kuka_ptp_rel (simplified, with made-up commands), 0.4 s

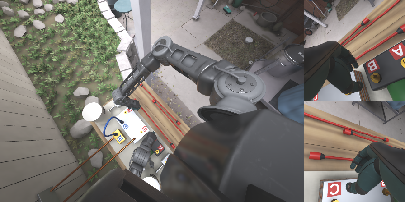R joints 69 32 -110 89 -93 75 18, 411 -148 124, 13 30 -94, -77 -57 -29, 34, tips 15 22 124, 24 72 125, 6 71 125, -10 40 66. L joints 21 37 -86 122 21 -56 -19, 188 -9 125, 22 9 -97, 19 97 13, 34, tips 15 -22 124, 23 -71 126, 6 -71 125, -10 -40 66. Torso joints 486. Base. Camera 185 -45 901, 15 -27 -95, -88 -48 0

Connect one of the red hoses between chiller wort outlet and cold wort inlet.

R: PTP_REL {A1 1.77, A2 -3.24, A3 -7.18, A4 2.33, A5 -11.40, A6 4.28, A7 3.92}
R: GRIP(34.1)
L: PTP_REL {A1 -1.84, A2 -6.56, A3 -2.46, A4 -5.37, A5 9.61, A6 -1.78, A7 -0.89}
L: GRIP(33.7)
